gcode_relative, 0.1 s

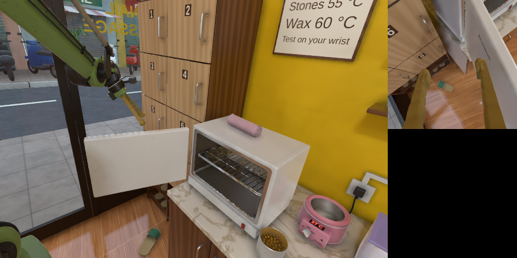R 572 384 1158, 50 -24 -83, -44 -90 0, 85. Camera 199 -383 1486, 61 68 -40, 76 -65 7

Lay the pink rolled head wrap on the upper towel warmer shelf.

G91 G1 X15.7 Y-11.0 Z4.7 A-0.3 B-0.9 C3.6 S84.7
